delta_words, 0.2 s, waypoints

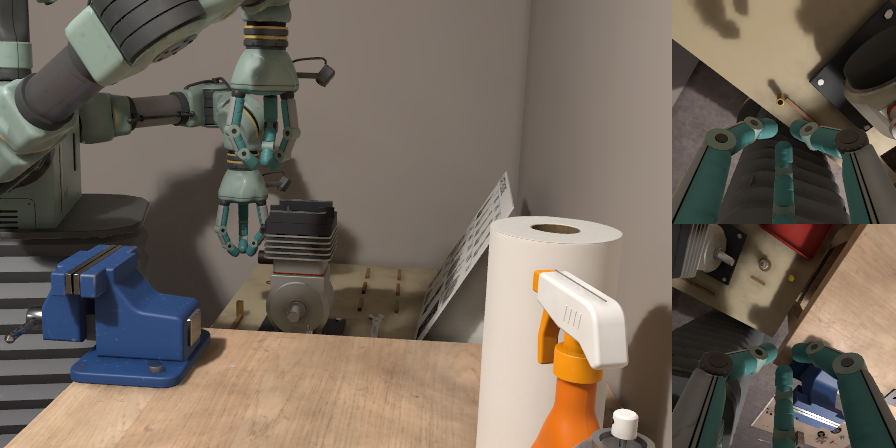R -95 145 1119, 0 100 0, -10 0 -100, 16, tips 0 -16 147, 14 9 147, -14 8 146. L -164 359 1475, 0 100 0, 91 0 -41, 16, tips 0 16 146, 14 -8 147, -14 -8 147. Base. Camera 494, 1 21 98, 100 -3 0

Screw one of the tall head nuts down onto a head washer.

R right 0 close 1t500500500i500500500m500500500 L left 6 down 62 away 3 ccw 16 close 1t500501500i500500500m499500500 B500500500
